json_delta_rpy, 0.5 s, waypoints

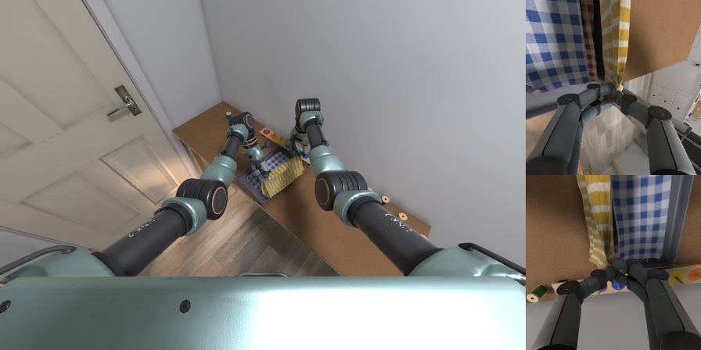R 651 -154 122, 0 0 -100, 74 67 0, 0, tips 0 -5 142, 12 7 145, -12 7 145. L 521 -9 122, -45 -35 -82, -61 -55 57, 0, tips 0 6 142, 12 -7 145, -12 -6 144. Base. Head 0 56. Camera 126 0 732, 56 0 -83, 0 -100 0

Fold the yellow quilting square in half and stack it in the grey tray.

{"right": {"position": {"x": 19.1, "y": 17.6, "z": -20.1}, "rotation": {"roll": 0.9, "pitch": -3.9, "yaw": -0.1}, "thumb": {"thumb_x": 0.0, "thumb_y": 14.8, "thumb_z": -8.1}, "index": {"index_x": 0.0, "index_y": -14.3, "index_z": -7.1}, "middle": {"middle_x": 0.0, "middle_y": -13.8, "middle_z": -6.1}}, "left": {"position": {"x": 18.0, "y": 17.7, "z": -20.6}, "rotation": {"roll": 4.6, "pitch": -5.5, "yaw": -0.2}, "thumb": {"thumb_x": 0.0, "thumb_y": -13.8, "thumb_z": -7.9}, "index": {"index_x": 0.0, "index_y": 14.0, "index_z": -7.0}, "middle": {"middle_x": 0.0, "middle_y": 12.0, "middle_z": -6.0}}, "base": {"forward": 0.1, "left": 0.0, "turn_left": 0.0}}
